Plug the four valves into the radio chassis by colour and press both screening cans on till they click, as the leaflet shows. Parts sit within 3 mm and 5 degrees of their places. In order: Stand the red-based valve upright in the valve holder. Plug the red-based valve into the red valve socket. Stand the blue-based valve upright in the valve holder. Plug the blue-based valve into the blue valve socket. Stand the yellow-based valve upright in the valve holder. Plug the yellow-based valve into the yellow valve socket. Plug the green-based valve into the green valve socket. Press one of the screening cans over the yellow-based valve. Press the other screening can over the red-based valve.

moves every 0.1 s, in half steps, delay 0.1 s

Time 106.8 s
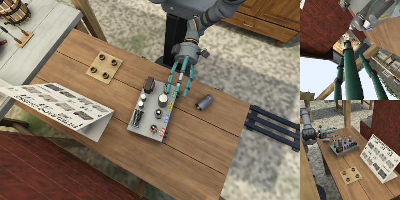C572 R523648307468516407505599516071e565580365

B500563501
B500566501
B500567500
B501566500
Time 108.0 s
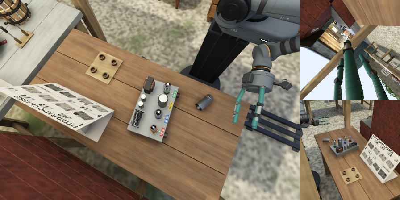C572 R590648273468517407505599516071e632580331

hold
hold
hold
hold
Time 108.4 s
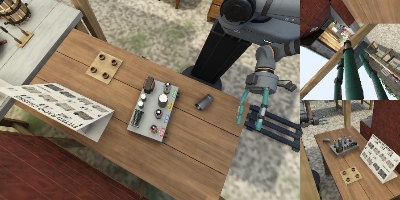C572 R591648273468516407505599516071e632580331

hold
hold
hold
B500502500
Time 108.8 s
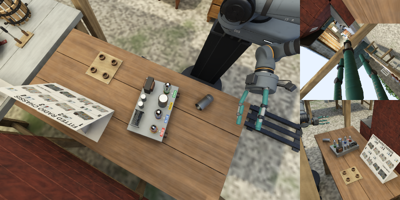C572 R591648273468516407505599516071e632580331

B500512500
B500526500
B501535500
B501531501
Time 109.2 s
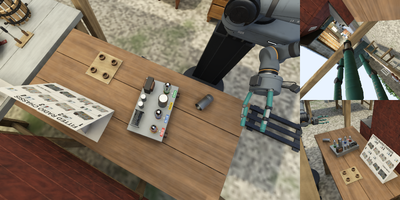C572 R597648270468516407506599515071e637580329

B500517501
hold
hold
hold
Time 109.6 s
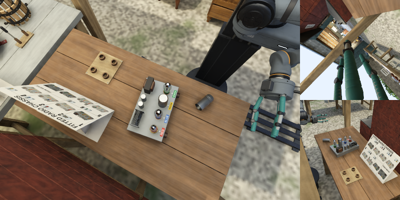C572 R604648266468516407505599516071e645580325

hold
hold
hold
hold
